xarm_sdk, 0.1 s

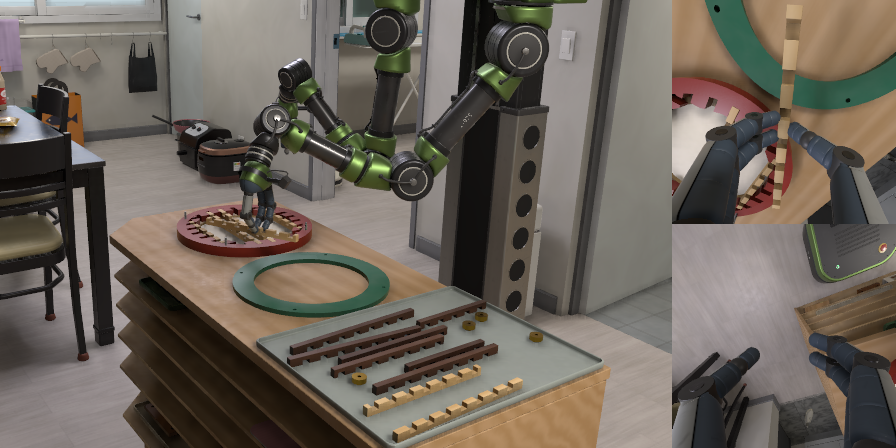R 219 -521 968, 0 0 -100, 27 96 0, 54, tips 0 -36 145, 12 35 147, -12 35 147. L 612 -28 927, -4 -1 -100, 90 43 -4, 7, tips 0 12 144, 12 -12 146, -12 -12 146. Base. Camera 1504 1486 1527, -56 -76 -32, -81 58 3
right.set_servo_cartesian([219.2, -521.2, 967.8, 179.9, 0.0, 164.3])
right.set_gripper_position(363)
right.move_thumb(0.0, -35.7, 145.4)
right.move_index(11.5, 35.3, 146.8)
right.move_middle(-11.5, 35.3, 146.8)
left.set_servo_cartesian([612.1, -28.0, 927.1, -177.8, -0.7, 115.6])
left.set_gripper_position(47)
left.move_thumb(0.0, 11.8, 144.4)
left.move_index(11.5, -12.4, 146.4)
left.move_middle(-11.5, -12.2, 146.4)
base.move(0.0, 0.0, 0.0)

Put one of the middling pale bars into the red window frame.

right.set_servo_cartesian([219.1, -521.0, 967.9, 179.9, 0.0, 164.3])
right.set_gripper_position(361)
right.move_thumb(0.0, -35.6, 145.1)
right.move_index(11.5, 35.1, 146.1)
right.move_middle(-11.5, 35.1, 146.1)
left.set_servo_cartesian([613.4, -120.1, 927.3, -177.2, -0.3, 101.1])
left.set_gripper_position(0)
left.move_thumb(0.0, 2.3, 140.2)
left.move_index(11.5, -2.4, 142.4)
left.move_middle(-11.5, -3.2, 142.4)
